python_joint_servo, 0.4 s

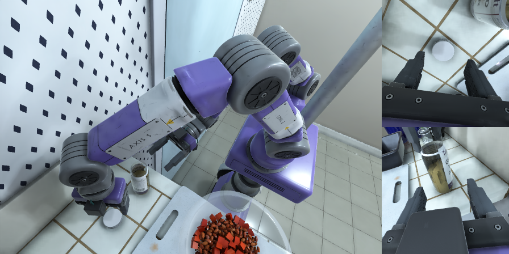R joints -68 70 -22 109 -26 -60 20, 334 358 74, 25 93 -27, 96 -27 -2, 72. L joints 27 26 -26 86 -2 55 69, 349 553 88, 0 0 -100, -88 -47 0, 68. Torso joints 254. Camera 141 632 600, 25 -63 -73, -86 -49 13
right.servo_j([-1.180, 1.215, -0.392, 1.909, -0.449, -1.046, 0.342])
right.gripper.move(0.072)
left.servo_j([0.470, 0.452, -0.460, 1.495, -0.033, 0.966, 1.210])
left.gripper.move(0.068)
torso.move(0.254)

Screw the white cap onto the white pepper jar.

right.servo_j([-1.165, 1.330, -0.379, 1.810, -0.438, -1.166, 0.314])
left.servo_j([0.480, 0.478, -0.482, 1.488, -0.001, 0.950, 1.299])
